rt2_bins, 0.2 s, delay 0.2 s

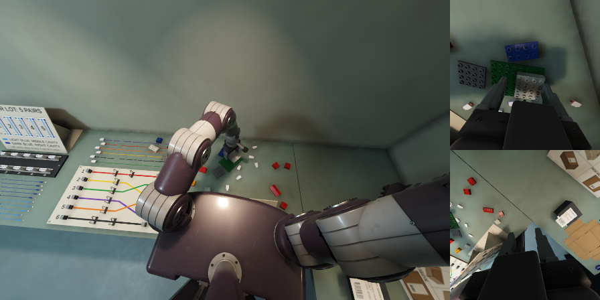R 192 -427 403, 0 -1 -100, -49 -87 1, 42. L 484 73 52, -1 -1 -100, 81 -58 0, 74. Base. Head 12 60. Camera 8 11 926, 49 10 -87, 21 -98 0

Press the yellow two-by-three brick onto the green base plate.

0 128 128 128 128 128 128 140 105 149 130 119 135 102 53 128 128 128 128 128
